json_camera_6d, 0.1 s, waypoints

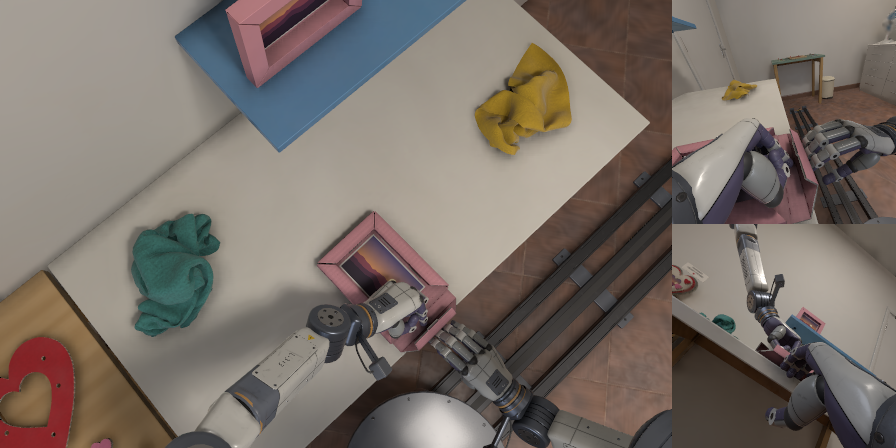R 197 232 1036, -66 -46 59, -34 -52 -78, 57, tips 15 9 125, 21 84 125, 4 78 125, -12 85 121, -28 87 109. L 159 179 1009, 52 40 76, -63 78 2, 0, tips 21 -44 80, 18 -46 124, 6 -44 74, -10 -40 66, -23 -39 60. Base. Camera 1816, 0 -24 -97
{"right": {"position": [0.197, 0.232, 1.036], "rotation": [-0.667, 0.722, -0.186, -0.342, -0.519, -0.783], "gripper": 0.057, "thumb": [0.015, 0.009, 0.125], "index": [0.021, 0.084, 0.125], "middle": [0.004, 0.078, 0.125], "ring": [-0.012, 0.085, 0.121], "little": [-0.028, 0.087, 0.109]}, "left": {"position": [0.159, 0.179, 1.009], "rotation": [0.583, 0.485, -0.652, -0.626, 0.779, 0.020], "gripper": 0.000, "thumb": [0.021, -0.044, 0.080], "index": [0.018, -0.046, 0.124], "middle": [0.006, -0.044, 0.074], "ring": [-0.010, -0.040, 0.066], "little": [-0.023, -0.039, 0.060]}, "base": [0.000, 0.000, 0.000]}

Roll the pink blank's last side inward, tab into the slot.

{"right": {"position": [0.197, 0.228, 1.030], "rotation": [-0.667, 0.723, -0.183, -0.356, -0.525, -0.773], "gripper": 0.062, "thumb": [0.015, 0.009, 0.125], "index": [0.021, 0.084, 0.125], "middle": [0.003, 0.088, 0.126], "ring": [-0.012, 0.085, 0.121], "little": [-0.028, 0.087, 0.109]}, "left": {"position": [0.159, 0.188, 1.030], "rotation": [0.596, 0.488, -0.638, -0.632, 0.775, 0.003], "gripper": 0.000, "thumb": [0.021, -0.044, 0.080], "index": [0.014, -0.063, 0.128], "middle": [0.006, -0.044, 0.074], "ring": [-0.010, -0.040, 0.066], "little": [-0.022, -0.039, 0.061]}, "base": [0.000, -0.001, 0.000]}
